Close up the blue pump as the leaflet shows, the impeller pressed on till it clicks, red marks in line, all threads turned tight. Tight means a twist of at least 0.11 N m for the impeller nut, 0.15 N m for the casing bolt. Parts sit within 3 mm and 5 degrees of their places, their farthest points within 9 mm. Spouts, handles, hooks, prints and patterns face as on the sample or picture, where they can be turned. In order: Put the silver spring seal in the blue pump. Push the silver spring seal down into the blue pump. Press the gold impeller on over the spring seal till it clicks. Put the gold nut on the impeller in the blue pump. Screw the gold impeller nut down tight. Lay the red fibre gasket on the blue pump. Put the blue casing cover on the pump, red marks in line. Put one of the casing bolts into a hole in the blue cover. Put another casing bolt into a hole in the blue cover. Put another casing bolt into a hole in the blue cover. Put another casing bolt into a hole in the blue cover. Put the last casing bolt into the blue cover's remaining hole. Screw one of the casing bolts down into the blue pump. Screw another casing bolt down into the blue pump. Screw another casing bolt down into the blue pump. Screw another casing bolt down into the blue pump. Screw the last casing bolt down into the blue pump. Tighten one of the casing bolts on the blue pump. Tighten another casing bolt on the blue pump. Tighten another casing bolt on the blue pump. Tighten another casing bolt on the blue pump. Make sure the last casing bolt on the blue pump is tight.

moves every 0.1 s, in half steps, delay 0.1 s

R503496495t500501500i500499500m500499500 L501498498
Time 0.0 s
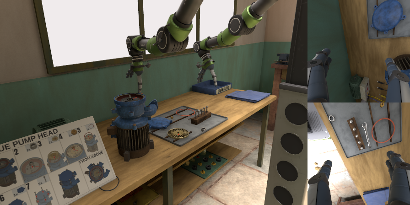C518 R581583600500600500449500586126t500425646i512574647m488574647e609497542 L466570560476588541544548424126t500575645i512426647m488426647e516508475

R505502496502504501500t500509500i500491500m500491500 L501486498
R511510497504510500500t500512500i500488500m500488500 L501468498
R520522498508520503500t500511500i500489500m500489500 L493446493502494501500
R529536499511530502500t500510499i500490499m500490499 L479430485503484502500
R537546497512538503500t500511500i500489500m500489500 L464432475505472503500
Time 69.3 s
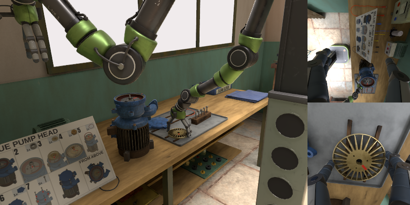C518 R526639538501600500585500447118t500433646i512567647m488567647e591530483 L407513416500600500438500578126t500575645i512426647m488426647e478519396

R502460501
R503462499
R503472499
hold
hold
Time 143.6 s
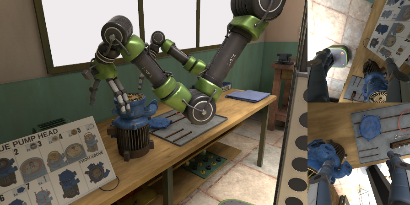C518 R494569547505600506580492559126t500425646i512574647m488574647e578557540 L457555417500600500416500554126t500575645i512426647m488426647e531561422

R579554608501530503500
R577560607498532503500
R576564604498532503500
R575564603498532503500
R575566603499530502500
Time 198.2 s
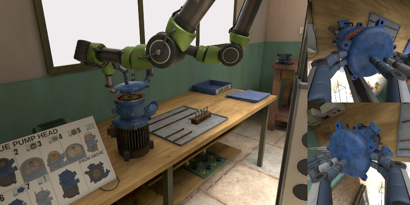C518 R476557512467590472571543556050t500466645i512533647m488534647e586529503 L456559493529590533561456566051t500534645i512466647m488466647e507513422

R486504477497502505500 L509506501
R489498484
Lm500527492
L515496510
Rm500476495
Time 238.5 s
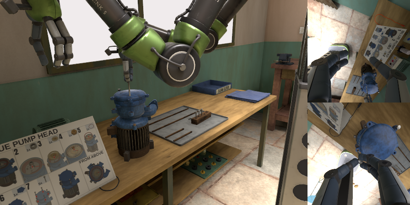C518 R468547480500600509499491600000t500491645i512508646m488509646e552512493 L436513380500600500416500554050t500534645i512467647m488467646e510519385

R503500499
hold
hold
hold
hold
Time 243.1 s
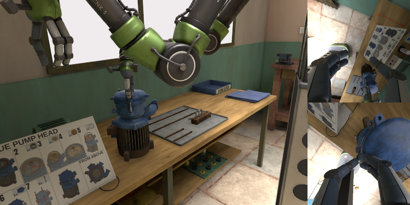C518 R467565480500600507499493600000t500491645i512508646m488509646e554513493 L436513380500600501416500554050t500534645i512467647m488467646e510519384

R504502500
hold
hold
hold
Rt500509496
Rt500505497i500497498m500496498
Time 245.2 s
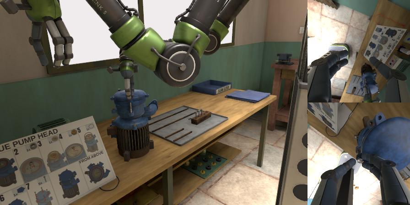C518 R467564480500600507499493600013t500485645i512515647m488514647e554514493 L436513380500600501416500554050t500534645i512467647m488467646e510519384

R503482499
hold
R503494502
hold
hold
hold
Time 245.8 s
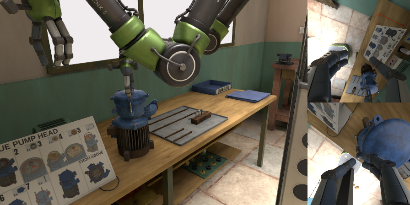C518 R467562480500600507499493600013t500485645i512515647m488514647e554513493 L436513380500600501416500554050t500534645i512467647m488467646e510519384

R511488509500502500500t500496500i500503500m500504500
R521480520500504500500
R544482546499512502500m500503500
R569490571499520502500
R588496593499528502500
R597498601499532502500
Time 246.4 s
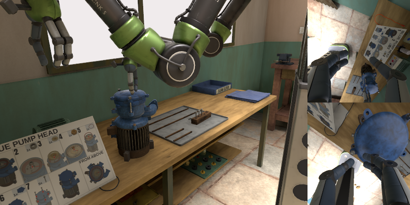C518 R474560488500600506507494600020t500481645i512518647m488518647e563519497 L436513380500600501416500554050t500534645i512467647m488467646e510519384

R600498605498538499500
R600500605498542499500
R597504605498546499500
R598508604500548500500
R595516601500548500500
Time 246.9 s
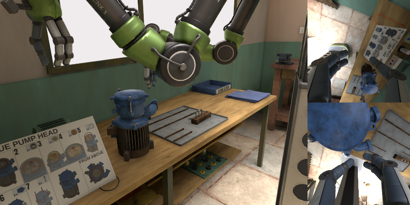C518 R494560509501600504534495594020t500481645i512518647m488518647e582528501 L436513380500600501416500554050t500534645i512467647m488467646e510519384

R592522598500548500500
R588530593500548500500
R585538591500550500500
R581544586500550500500
R577550584500550500500
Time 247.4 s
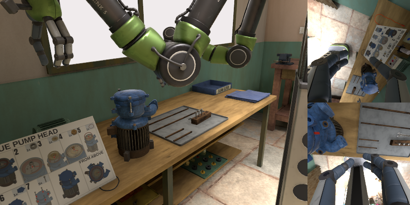C518 R512566529502600503565496576020t500481645i512518647m488518647e597531500 L436513380500600501416500554050t500534645i512467647m488467646e510519384

R575554580500550500500
R575558580501550498500
R576560578501548498500
R576560578501548498500
R575560580501548498500
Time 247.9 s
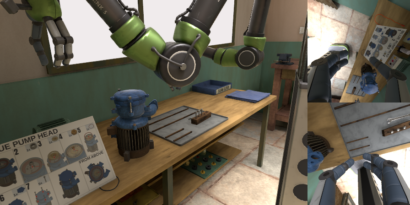C518 R527577545504600501587496549020t500481645i512518647m488518647e606532497 L436513380500600501416500554050t500534645i512467647m488467646e510519384

R577562581501550498500
R577562584501550498500
R581564586501550498500
R584566588501548498500
R585568591501548498500
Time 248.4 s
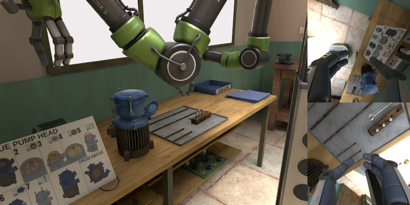C518 R543590563505600499599495516020t500481645i512518647m488518647e608532496 L436513380500600501416500554050t500534645i512467647m488467646e510519384

R587570592502546497500
R587570592502542497500
R585568591502538497500
R581566589502534497500
R572558578503528499500
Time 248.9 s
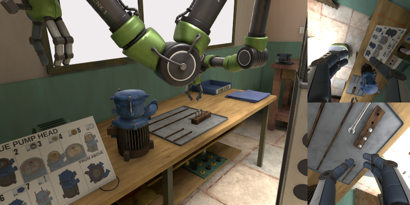C518 R560605581506600498599494485020t500481645i512518647m488518647e607532503 L436513380500600501416500554050t500534645i512467647m488467646e510519384

R563548565503520499500
R546534547503512499500
R533522535
R520512517
R509506508
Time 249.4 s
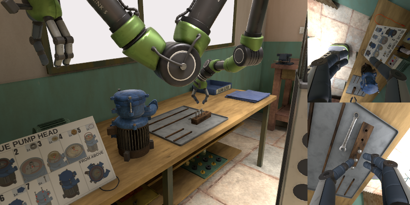C518 R570613593506600498596493474020t500481645i512518647m488518647e606531510 L436513380500600500416500554050t500534645i512467647m488467646e510519384

hold
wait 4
R501500498
R499500497
hold
hold
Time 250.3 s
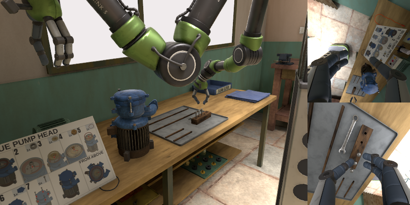C518 R570614593507600498596493474020t500481645i512518647m488518647e606531510 L436513380500600500416500554050t500534645i512467647m488467646e510519384

hold
R501514498
R501530498
R501546498500502500500
R500552500
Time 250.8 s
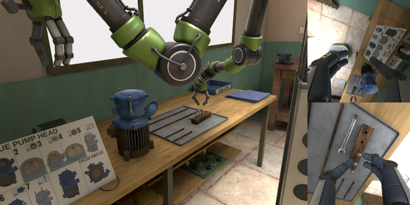C518 R570618593507600498596493473020t500481645i512518647m488518647e605530512 L436513380500600500416500554050t500534645i512467647m488467646e510519384

R500548500
R501536498500500500500
R503522499
hold
hold
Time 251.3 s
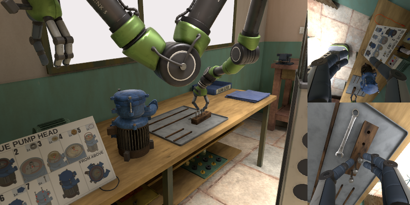C518 R570625593507600498596493473020t500481645i512518647m488518647e604530515 L436513380500600500416500554050t500534645i512467647m488467646e510519384

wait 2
R502498501t500505500i500495500m500495500
R502496501
Rt500505500i500495500m500495500
Rt500505500i500495500m500495500
Rt500505500i500495500m500495500
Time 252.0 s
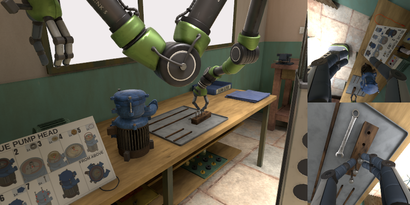C518 R570625594507600498596493473011t500486645i512513647m488513647e604530515 L436513380500600500416500554050t500534645i512467647m488467646e510519384

Rt500505500i500495500m500495500
Rt500505500i500495500m500495500
Rt500500499i500494500m500499500
Rt500503498i500497498m500497498
Rt500508496i500495497m500494497
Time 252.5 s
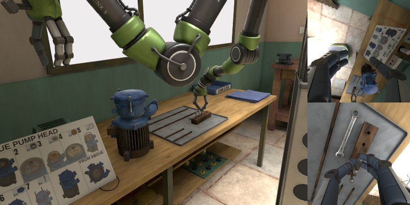C518 R570625593507600498596493473003t500489646i512508648m488509647e604530515 L436513380500600500416500554050t500534645i512467647m488467646e510519384

Rt500512495i500494496m500492496
R502496501i500493497
R503484499m500492497
R503468499i500492497
R503452499
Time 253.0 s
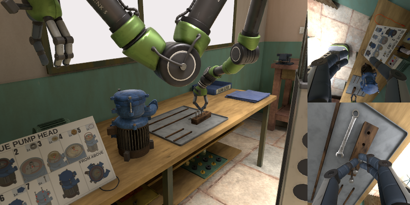C518 R570624594507600498596493473000t500491645i512508646m488508646e605530514 L436513380500600500416500554050t500534645i512467647m488467646e510519384

R503442499
R503448499
R501460498
R500476500
hold
